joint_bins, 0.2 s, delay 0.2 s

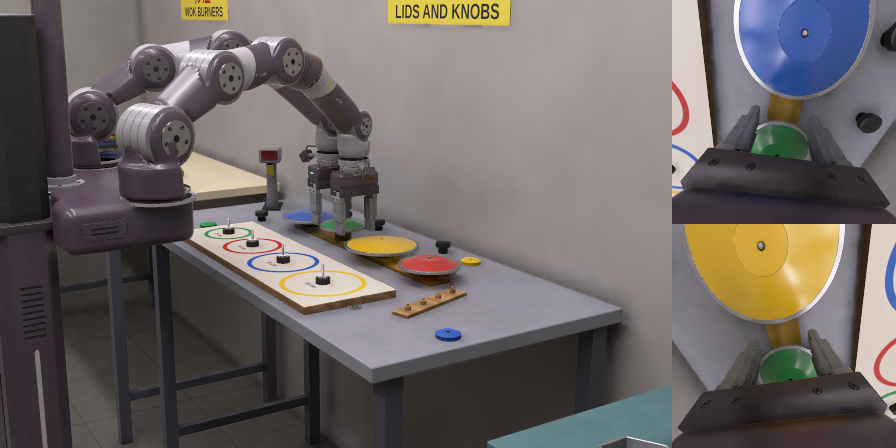R joints -18 55 15 59 -1 50 -70, 562 -33 49, 1 -1 -100, -100 2 -1, 65. L joints -13 54 13 64 -1 49 -78, 564 75 49, 0 1 -100, 100 -2 0, 65. Torso joints 623. Base. Camera -447 -1621 512, 50 83 -24, 86 -52 -1

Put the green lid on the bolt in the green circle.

114 108 136 149 128 119 142 177 136 98 142 162 128 110 120 177 128 128 128 128
